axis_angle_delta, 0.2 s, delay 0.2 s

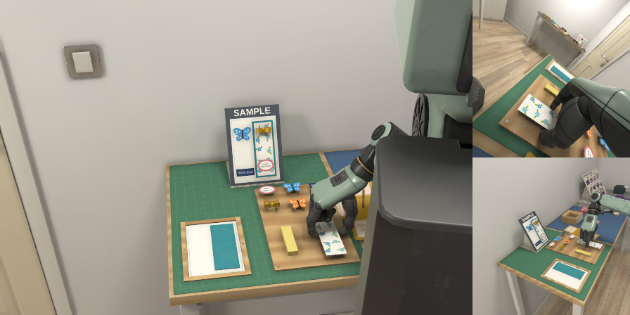R 589 133 30, -1 3 -100, -30 95 3, 33, tips 19 20 149, 20 92 150, 8 52 90, -13 49 79. Camera -413 145 891, 82 17 -55, 19 -98 -2

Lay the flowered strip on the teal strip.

position: 0.0 0.0 0.0; rotation: -0.01 0.01 1.00 0.5; gripper: 2.6; thumb: 0.0 0.5 0.0; index: 0.0 -0.6 0.0; middle: 0.0 0.0 0.1; ring: 0.0 0.0 0.1
